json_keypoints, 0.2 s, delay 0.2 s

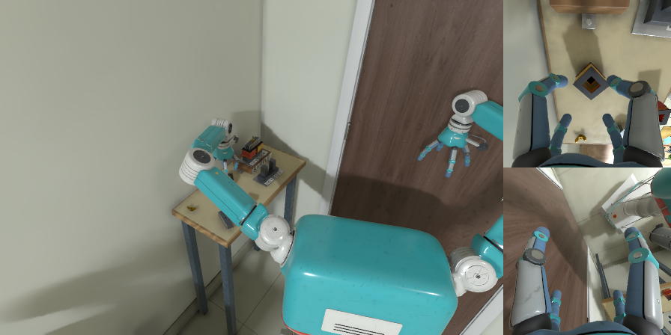R 416 -245 307, 0 0 -100, 0 100 0, 126, tips 0 -73 123, 72 0 123, 0 72 123, -72 0 123. L 462 547 88, -1 0 -100, 41 -91 0, 76, tips 0 45 124, 44 0 123, 0 -44 123, -44 0 123. Base. Camera -582 185 986, 76 18 -63, 22 -97 0
{"right": {"points": [416.1, -245.2, 427.0, 415.9, -318.2, 306.9, 415.8, -172.1, 307.1], "thumb": [0.0, -72.6, 123.2], "index": [72.4, 0.0, 123.3], "middle": [0.0, 72.4, 123.3], "ring": [-72.4, 0.0, 123.3]}, "left": {"points": [462.9, 546.9, 207.5, 481.4, 502.6, 87.5, 442.5, 590.4, 87.5], "thumb": [0.0, 44.9, 123.7], "index": [44.4, 0.0, 123.3], "middle": [0.0, -44.5, 123.3], "ring": [-44.4, 0.0, 123.3]}, "base": [0.0, 0.0, 0.000]}

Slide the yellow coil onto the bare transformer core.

{"left": {"points": [466.5, 537.3, 171.3, 482.7, 499.7, 51.4, 450.3, 574.6, 51.3], "thumb": [0.0, 37.0, 123.7], "index": [36.7, 0.0, 123.3], "middle": [0.0, -36.8, 123.4], "ring": [-36.7, 0.0, 123.3]}}
